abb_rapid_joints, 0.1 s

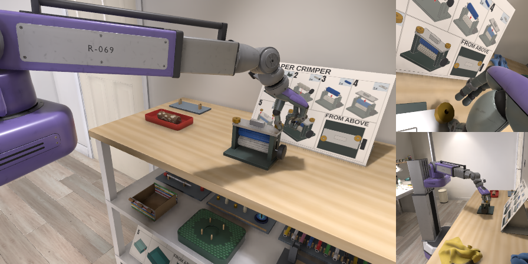R joints 38 83 120 -8 -47 13, 610 -438 123, 1 0 -100, 68 -73 0, 30, tips 14 26 121, 23 71 123, 7 71 123, -9 31 78, -18 32 70. Torso joints 713. Base. Camera -155 -558 421, 79 45 -41, 50 -87 1
MoveAbsJ [37.8,83.4,120.5,-7.7,-46.7,12.9], vmax, fine, tool0;
g_MoveTo 30.3;
Set_thumb [14.4,25.8,121.4];
Set_index [23.4,71.0,123.1];
Set_middle [6.5,71.3,122.6];
Set_ring [-8.6,31.2,78.2];
Set_little [-18.1,32.1,69.9];
Set_torso [712.5];
Set_base [0.0,0.0,0.0];

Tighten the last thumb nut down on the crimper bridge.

MoveAbsJ [35.7,83.1,109.9,-9.4,-46.9,15.6], vmax, fine, tool0;
g_MoveTo 31.4;
Set_thumb [14.9,24.8,121.7];
Set_index [23.4,71.1,123.1];
Set_ring [-8.2,31.4,77.0];
Set_little [-17.8,32.1,70.9];
Set_base [0.1,0.0,0.0];
